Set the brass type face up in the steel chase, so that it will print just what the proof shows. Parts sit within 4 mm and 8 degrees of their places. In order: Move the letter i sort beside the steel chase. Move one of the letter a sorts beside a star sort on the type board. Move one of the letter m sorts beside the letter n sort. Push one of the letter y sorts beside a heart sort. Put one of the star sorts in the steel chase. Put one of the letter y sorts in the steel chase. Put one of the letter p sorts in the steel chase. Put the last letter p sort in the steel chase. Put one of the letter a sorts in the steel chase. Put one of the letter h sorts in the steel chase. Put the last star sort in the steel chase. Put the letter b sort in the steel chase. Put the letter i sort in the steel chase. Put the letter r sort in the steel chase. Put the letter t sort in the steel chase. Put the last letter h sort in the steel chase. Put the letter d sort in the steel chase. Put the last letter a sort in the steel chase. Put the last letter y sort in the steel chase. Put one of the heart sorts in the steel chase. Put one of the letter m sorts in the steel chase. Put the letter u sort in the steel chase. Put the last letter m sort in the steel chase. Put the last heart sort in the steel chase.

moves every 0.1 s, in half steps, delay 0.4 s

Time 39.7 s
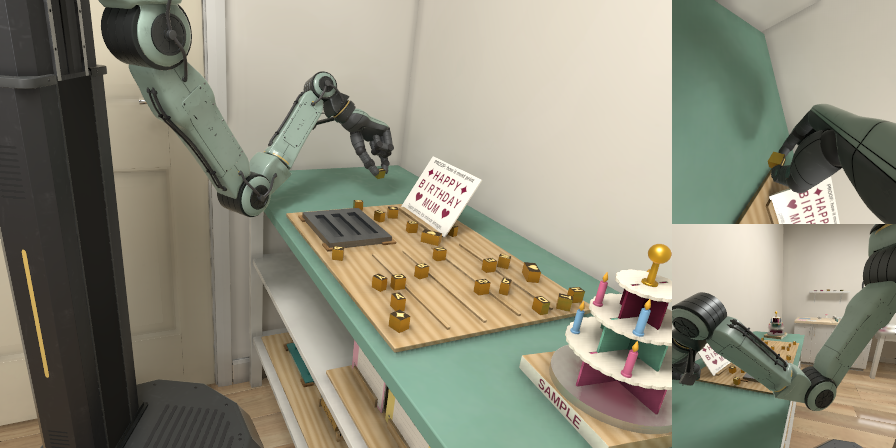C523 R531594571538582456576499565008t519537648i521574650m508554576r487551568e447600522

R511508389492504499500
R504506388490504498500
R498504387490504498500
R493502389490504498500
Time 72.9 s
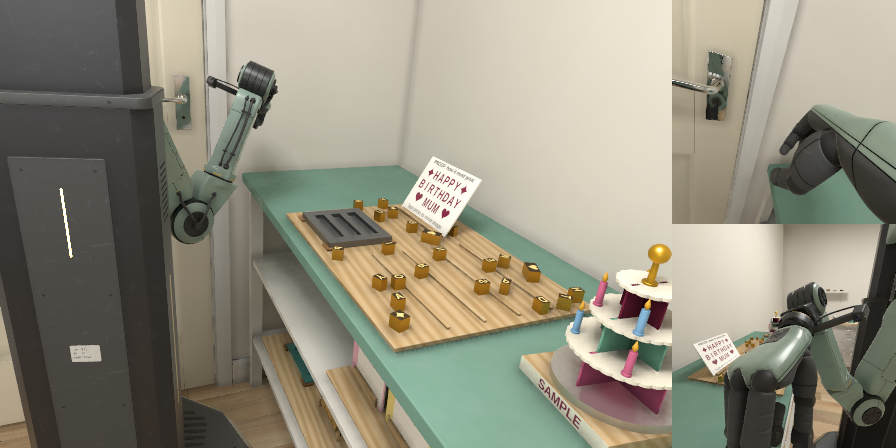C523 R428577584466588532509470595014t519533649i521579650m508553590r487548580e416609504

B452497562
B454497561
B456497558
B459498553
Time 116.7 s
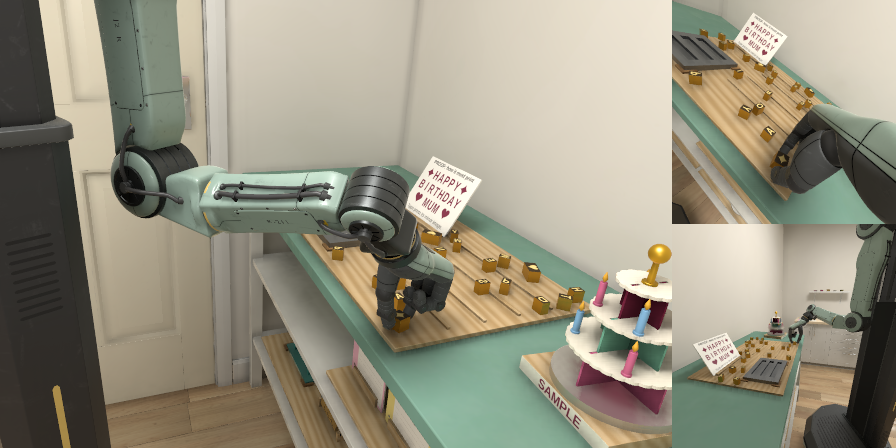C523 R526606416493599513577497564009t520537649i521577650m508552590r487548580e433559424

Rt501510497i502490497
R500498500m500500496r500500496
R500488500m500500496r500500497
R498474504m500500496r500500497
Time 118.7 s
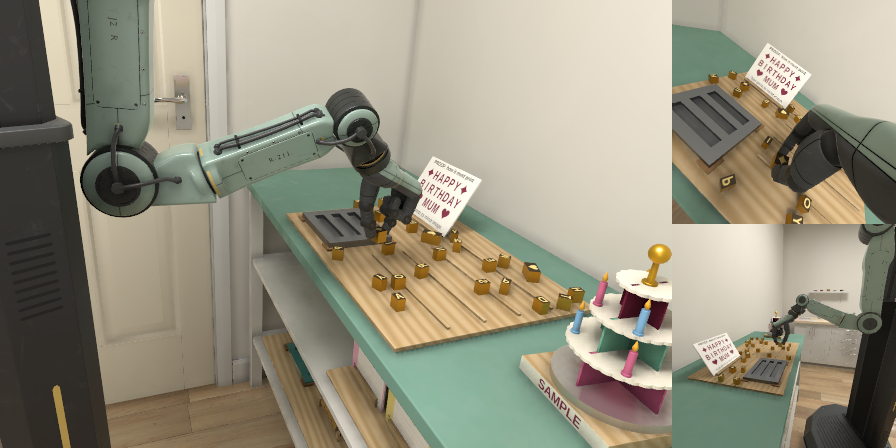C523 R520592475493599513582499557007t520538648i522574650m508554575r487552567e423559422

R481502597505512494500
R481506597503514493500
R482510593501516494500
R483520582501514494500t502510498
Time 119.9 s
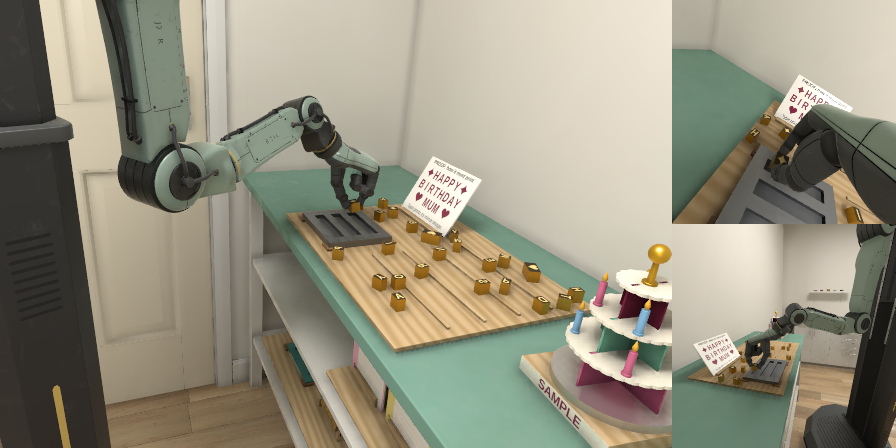C523 R511600526507598517592487538007t520538649i522574650m508554575r487552567e434559429

R498500504499504502500
R499502508497508503500
R499504506497506501500
R499506502
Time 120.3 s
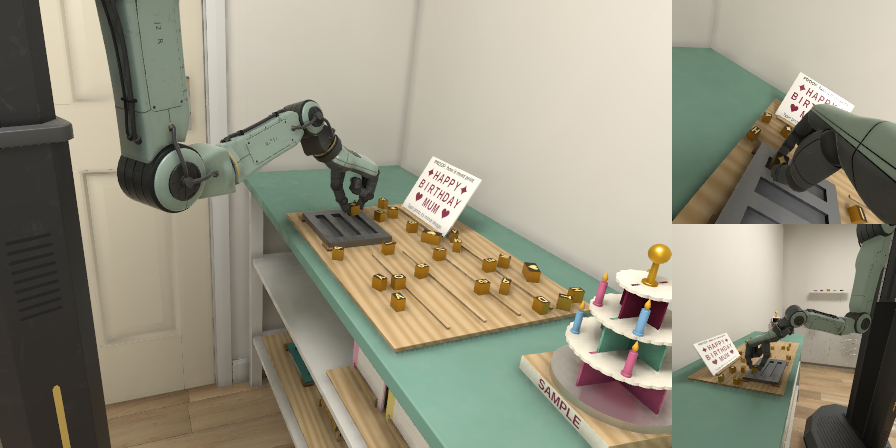C523 R511601526507598518592487538007t520538649i522574650m508554575r487552567e434559428

R496504498
hold
R501502498498500504500
R502504501496500509500
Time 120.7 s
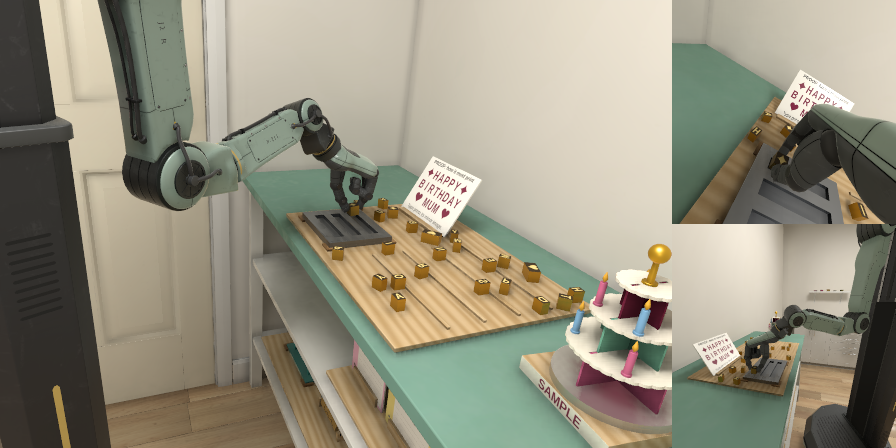C523 R510602527506598516593488535007t520538649i522574650m508554575r487552567e435559430

R503504503496500509500
R502502505497500507500
hold
hold
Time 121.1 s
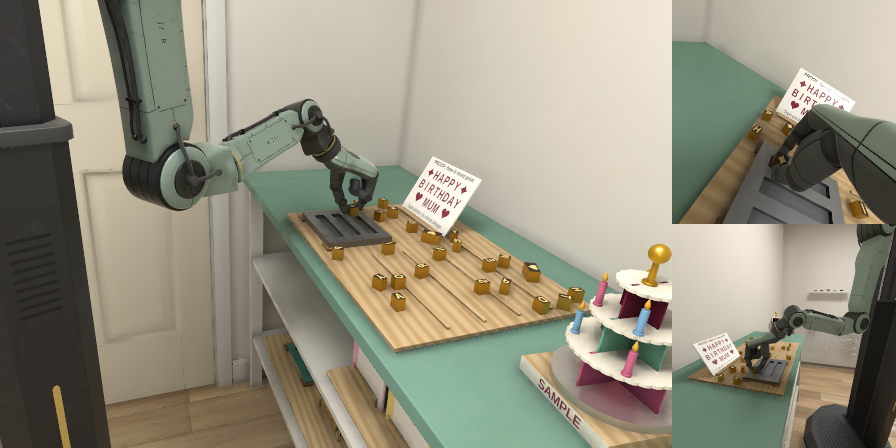C523 R510603527503599515593492535007t520538649i521575650m508554575r487552567e436559431

hold
R500500500t501507498i500493498
R498500499t500502499i500498499
Rt500499500i500501500
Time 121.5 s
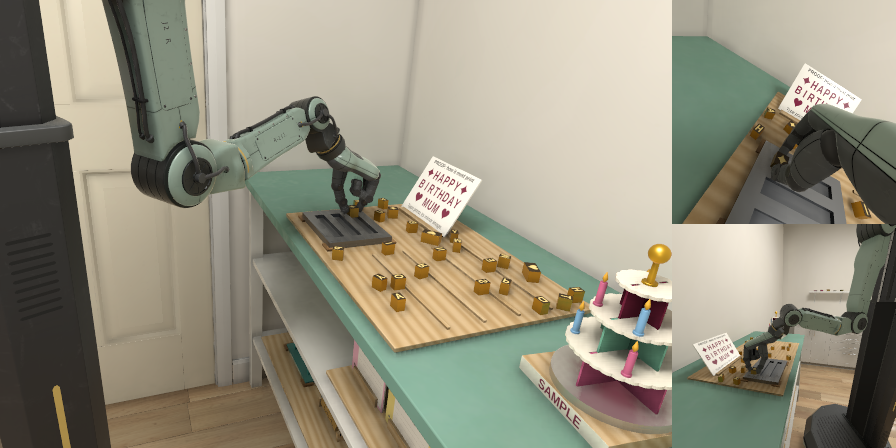C523 R510603527500599513594495535007t520538649i521575650m508554575r487552567e437559433

hold
Rt500499500
Rt500499500i500501500
Rt500498500i500501500
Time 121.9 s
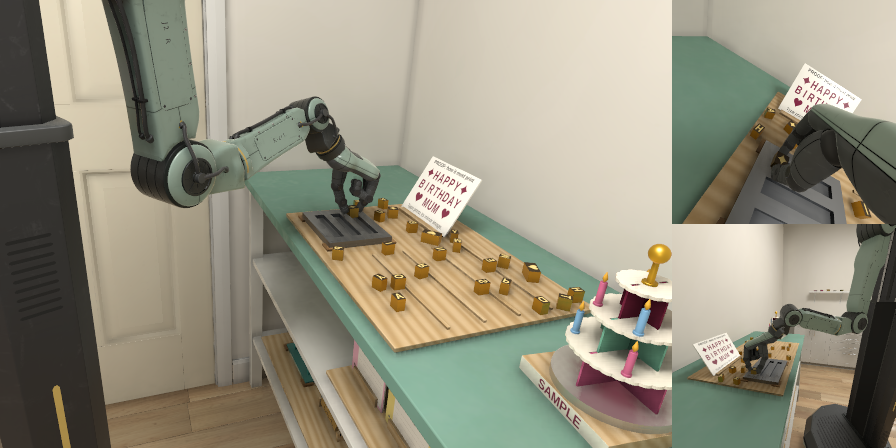C523 R510603527500599513594495535008t520538648i521576650m508554575r487552567e437559433

Ri500501500
hold
hold
R498498499
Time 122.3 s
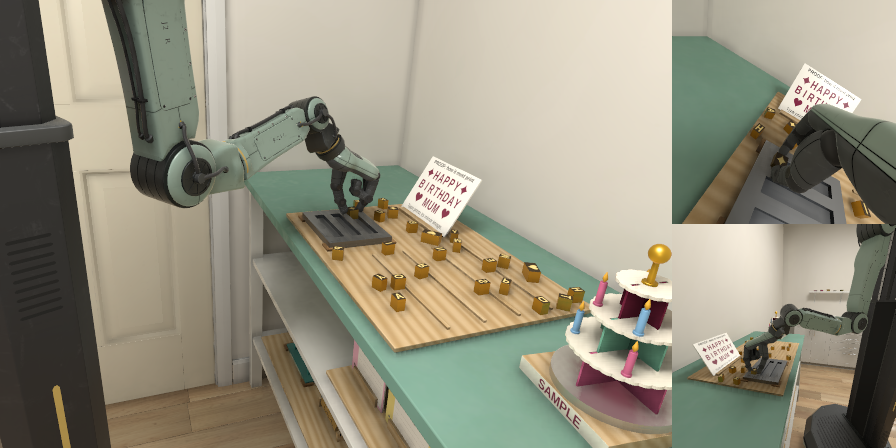C523 R510603527500599513594495535010t520536649i521578650m508554575r487552567e437559433

hold
hold
hold
R500488500
R503474499
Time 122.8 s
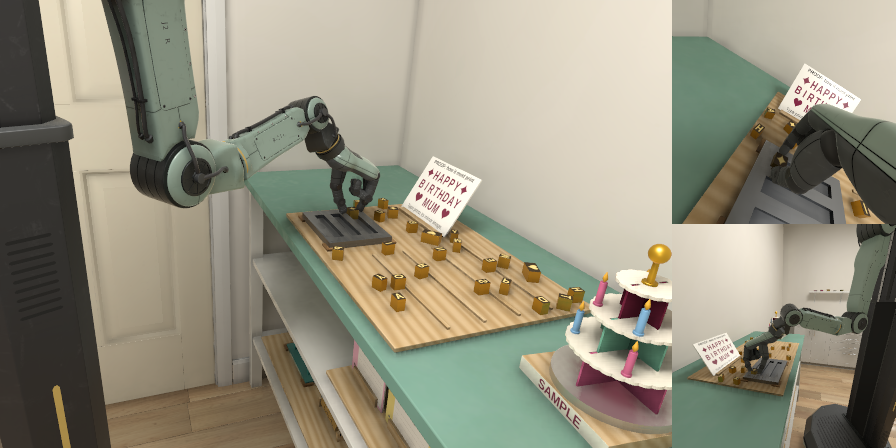C523 R510603527500599513594495535012t520535649i521578650m508554575r487552567e437559433

R518462490504504502500m500500501r500500501
R538458480505510502500t500499500m500499506r500498505
R565472463509516504500i500501500m500498509r500496508
R588490450512522503500m500499510r500497508
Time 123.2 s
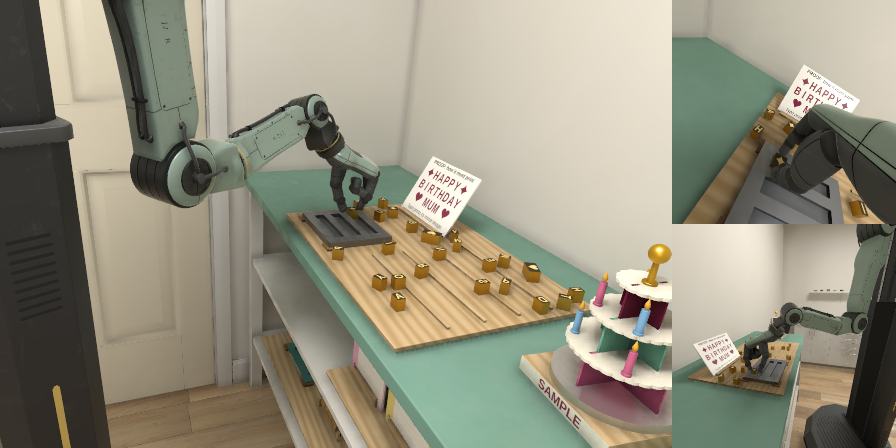C523 R510600527500599514594495535012t520535649i521578650m508554575r487552567e437559433

R599502446514526502500i499501500r500499507
R599506446514526502500i499500500m500500505r500500505
R600506444514526502500
R600506444515526500500m500500502
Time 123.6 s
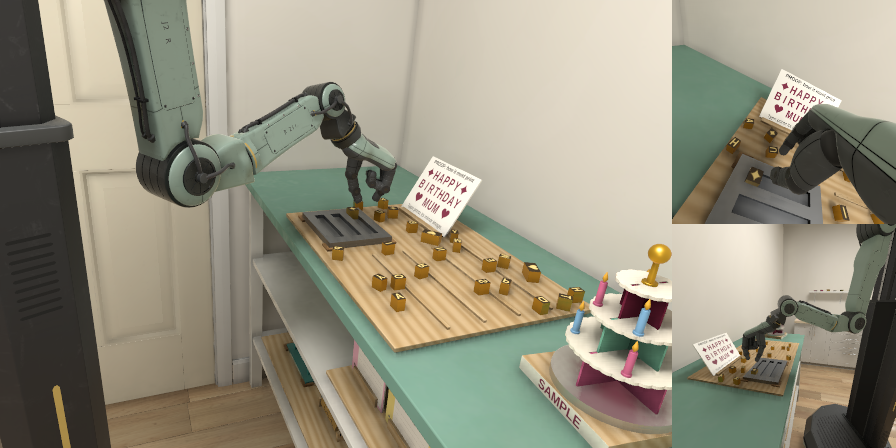C523 R524594520500598520597496523012t520534649i521579650m508552584r487549574e440559434

R599508446513526499500
R595510449513526499500m499501501
R579516461512522497500
R558522478508516497500
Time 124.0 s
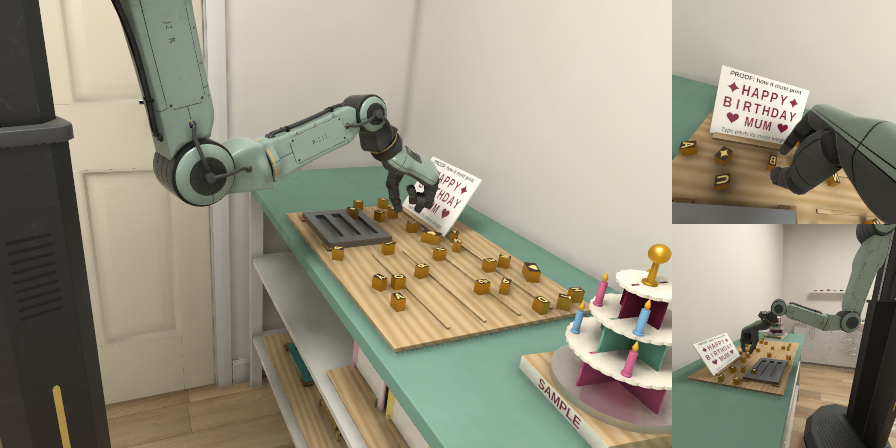C523 R546596508502595532600497503012t520534649i520579650m508552589r487549579e446558435

R533522495503510497500
R513516506
R502510505
R501504503
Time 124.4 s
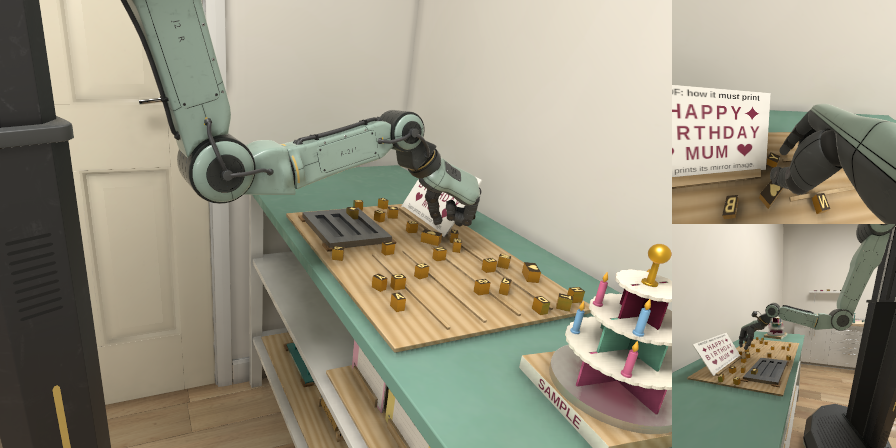C523 R563598500507592539599497488012t520534649i520579650m508553589r487549579e452557436

hold
hold
hold
R499506506i500499500
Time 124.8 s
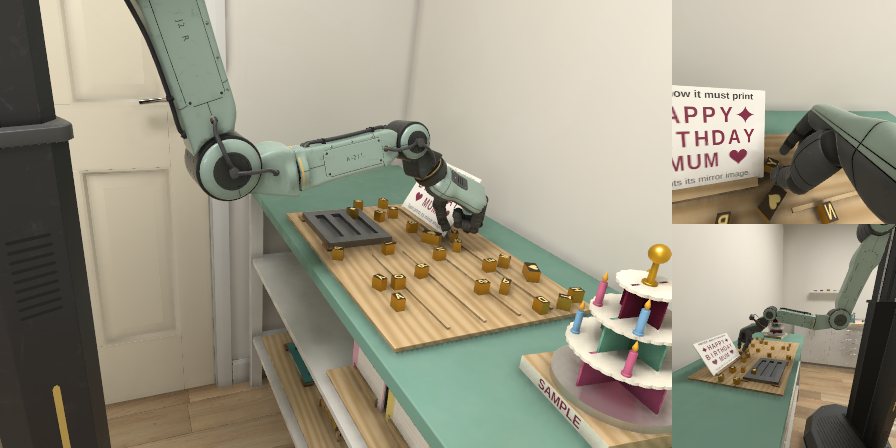C523 R566601501509591540599496485013t520534649i520579650m508553589r487549579e455556437

R501514513502498501500t499501500i500497500
R502518516t500503499i501496499
R502518514t500507498i501492498m500500497r500500497
R500514509t500502500i500497500m501500500r500500501
R500506504t500502501i500498501m500500501r500500501
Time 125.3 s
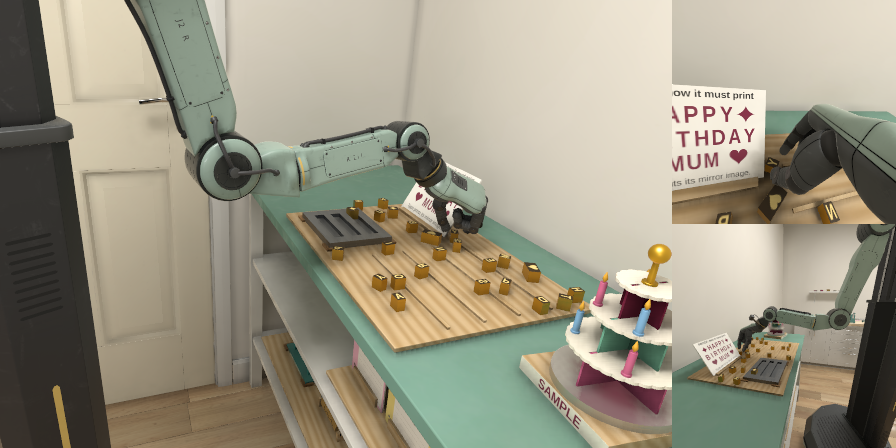C523 R566602502509591540599496486012t520534649i520579650m508553589r487549579e455556438

R499504502i500498501
Rt500503500i501495500
R500500500t500505500i501494500
Rt500501500i500498500
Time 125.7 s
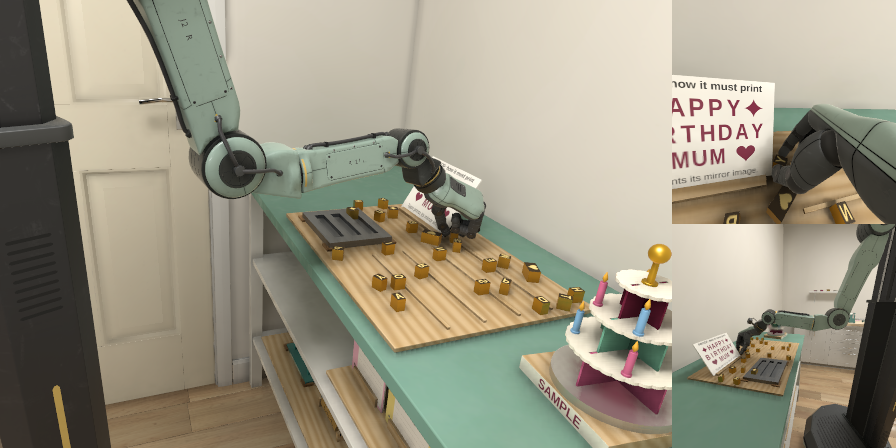C523 R566606504509591540599497486005t520538648i521573650m508553588r487549579e456556439

Rt500505498i500496498m500500499r500500499
Rt501509497i501492497m500500496r500500496
R500500500t502511497i502490497
R500496500t501508498i501492498m500500496r500500496
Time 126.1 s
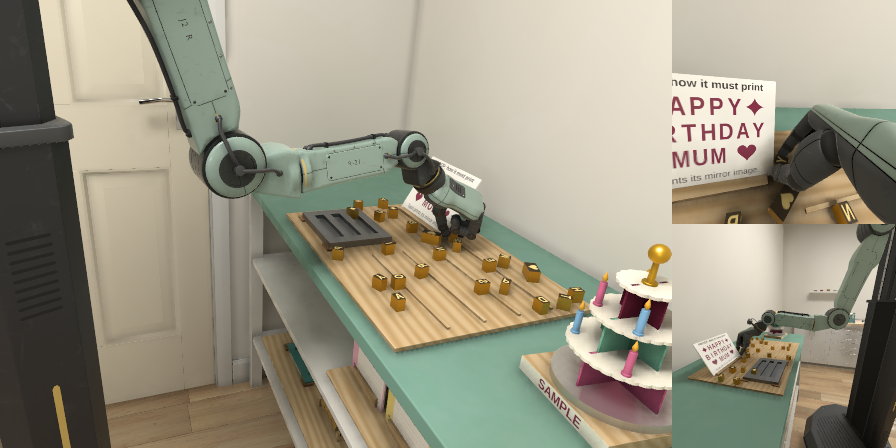C523 R566606505509591540599497486004t519539649i522571651m508553590r487549580e456556439

R501490498t501505499i501495498m500500496r500500497
R501482494t501504499i500496498r500500497
R498474490500504500500m500500496r500501497
R484460491500514500500
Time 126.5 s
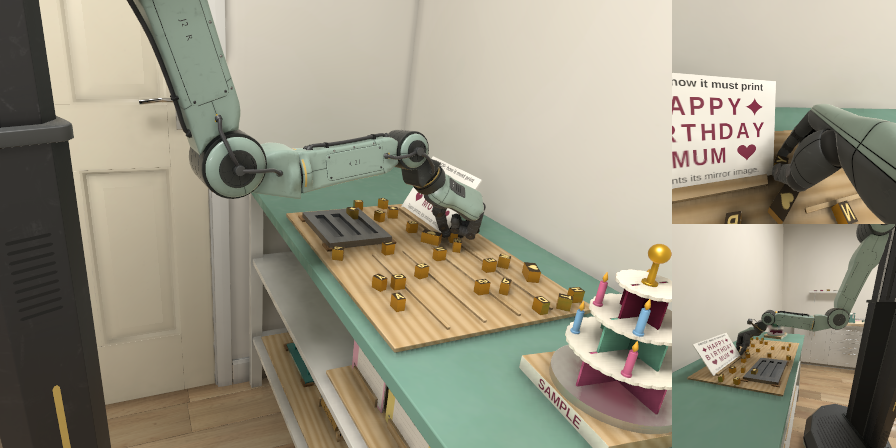C523 R566606505509591540599497486002t519540648i522570650m508553586r487549576e456556439

R463450494502524501500t501505499i501495499m500500497
R440462506503532499500t501506498i501494498r500501498
R424480518503540499500t501508498i501492498m500500497r500501498
R419490525503544499500t501509498m500500497r500501497
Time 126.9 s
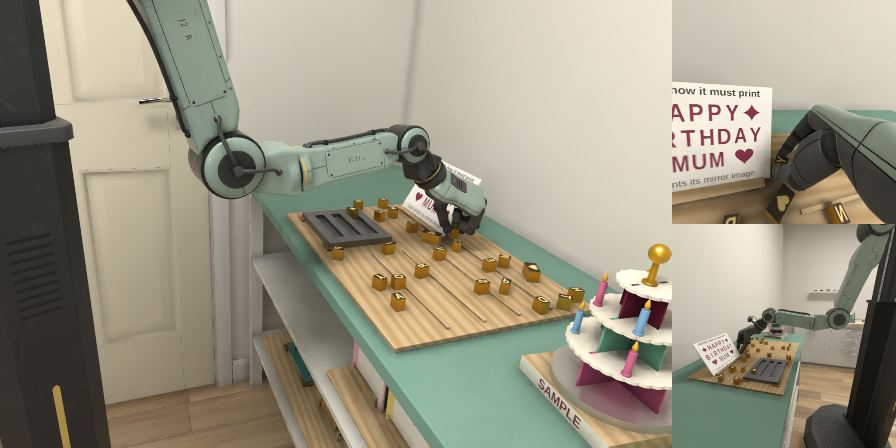C523 R566601503510591540599497483003t519540648i521571650m508553582r487549572e454556438

R418496527503544497500t501510497i501491497m500501497
R412498531503546497500r500501498
R406498533503550499500
R399498534503554499500m500500499
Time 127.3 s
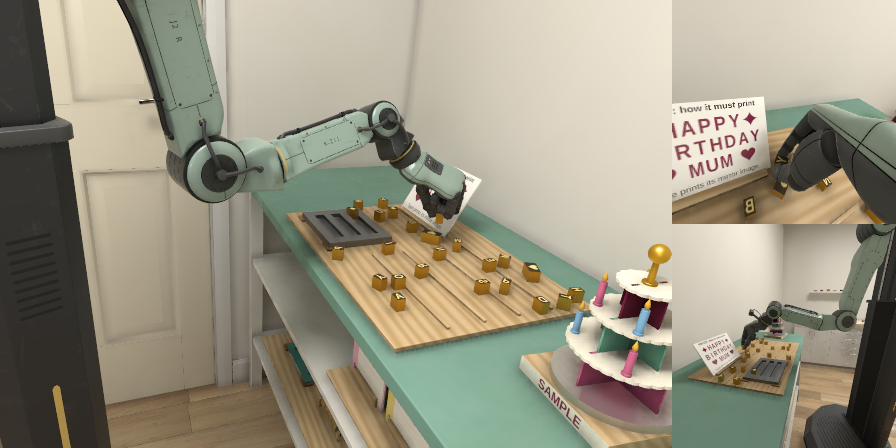C523 R554595504519590539592497462003t519540648i522570650m508553580r487550570e447558437

R393498538503556497500
R403508535502552496500
R424526527501540498500
R452536518500526500500
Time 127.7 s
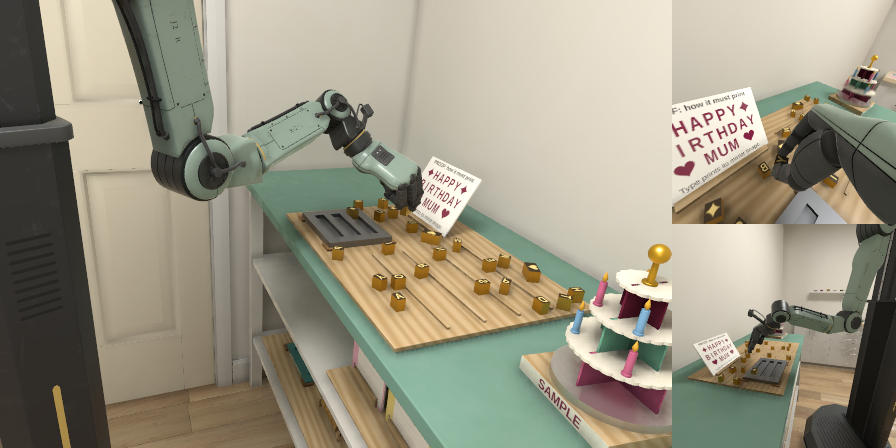C523 R533593510536588530569497428003t519540648i521570650m508554577r487552568e442557442

R481534507
R496524500
R498514499501500503500t502508498i501492498
Rt502507498i501493498
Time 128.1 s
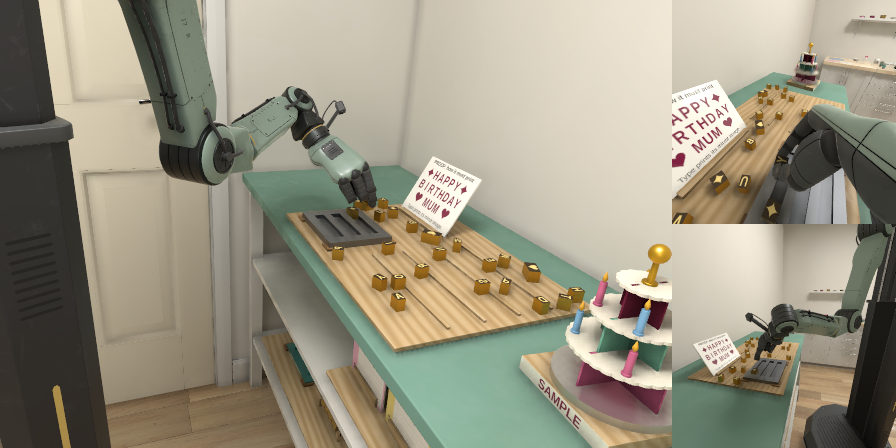C523 R515597516548586517540496409003t519540648i521570650m508554576r487552568e442555453

Rt502504499i501497499m500500501
Rm500499502r500499502
Rt501504499m500499503r500499503
R500500500m500499503
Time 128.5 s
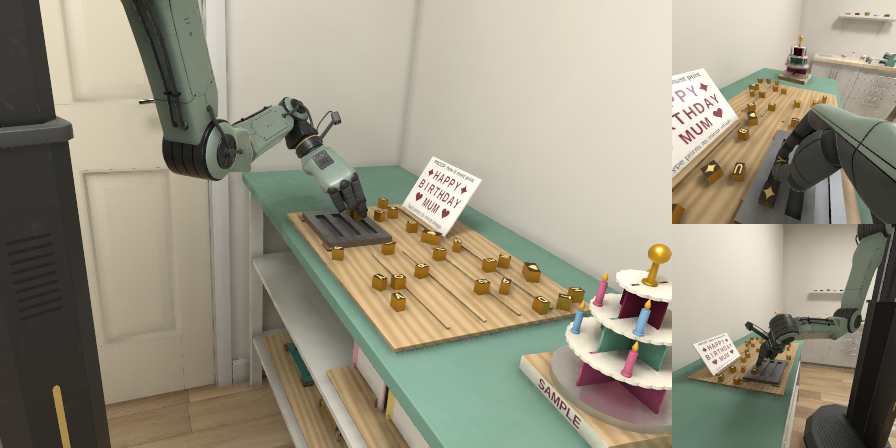C523 R513601517548586516538496407003t519540648i521570650m508554576r487552568e442555454

hold
hold
R503500503502506501500
R504502506502510501500
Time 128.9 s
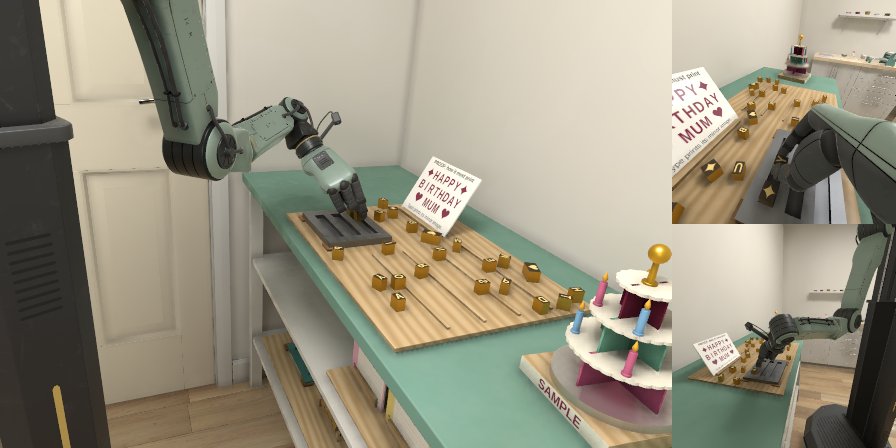C523 R513601517547587516538497407003t520540648i522571650m508553578r487551570e442555454

R502504505502508501500i500495499m500500501r500499501
R499504502
R498504499
R496502498
